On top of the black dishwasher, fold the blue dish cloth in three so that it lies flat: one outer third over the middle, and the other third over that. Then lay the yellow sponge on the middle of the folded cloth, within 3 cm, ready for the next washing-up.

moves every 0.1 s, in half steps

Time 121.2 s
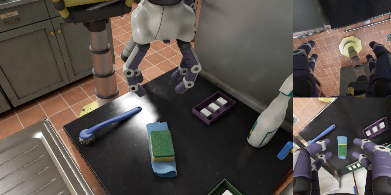C544 R509605376500600500599500512084t529445734i529555734m471555734r471445734e397509412 L519610476500600500408500460202t529617735i529383734m471383734r471617734e591478557

done
